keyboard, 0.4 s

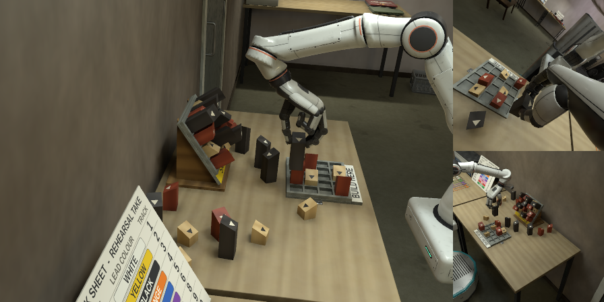R 256 616 1375, -1 100 -2, 100 1 -9, 34, tips 20 36 176, 33 90 178, 9 91 177, -14 59 80, -31 60 72. Base. Camera 814, 3 44 90, 100 -6 0

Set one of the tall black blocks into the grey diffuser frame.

> d7 f4 w12 e1 x14
